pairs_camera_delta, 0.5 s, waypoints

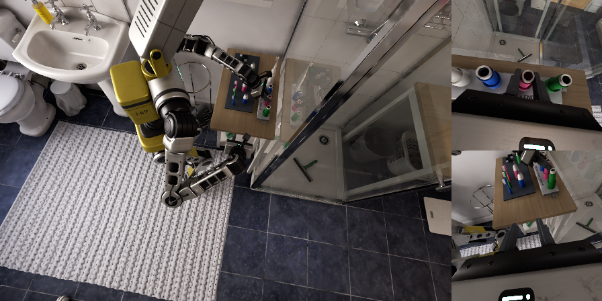R 66 -59 928, 13 -53 84, 98 19 -2, 39. L 238 -285 1103, 67 44 59, -27 89 -36, 24. Base. Camera 973, 5 -36 -93

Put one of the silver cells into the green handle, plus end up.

R: position x=+0 y=+0 z=+0 | L: position x=-12 y=-12 z=-17 grip=+17 | base forward=+0 left=+0 turn_left=+0.0
